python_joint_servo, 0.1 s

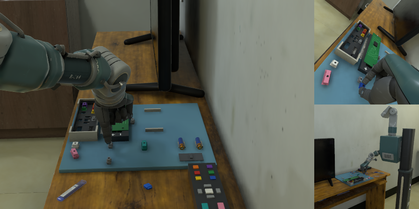R joints 54 67 -85 111 93 -35 -41, 418 -146 56, 2 6 -100, 30 95 6, 0, tips 15 36 124, 16 57 125, 7 44 67, -10 41 60, -21 41 55. Torso joints 626. Base. Camera 253 -1047 516, 27 88 -39, 95 -30 -1
arm.servo_j([0.946, 1.163, -1.480, 1.945, 1.624, -0.610, -0.724])
arm.gripper.move(0.000)
arm.move_thumb(0.015, 0.036, 0.124)
arm.move_index(0.016, 0.057, 0.125)
arm.move_middle(0.007, 0.044, 0.067)
arm.move_ring(-0.010, 0.041, 0.060)
arm.move_little(-0.021, 0.041, 0.055)
torso.move(0.626)
base.move(0.000, 0.000, 0.000)

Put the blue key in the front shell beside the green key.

arm.servo_j([0.980, 1.102, -1.501, 2.001, 1.472, -0.620, -0.520])
arm.move_thumb(0.015, 0.040, 0.123)
arm.move_index(0.017, 0.055, 0.124)
arm.move_little(-0.021, 0.040, 0.055)
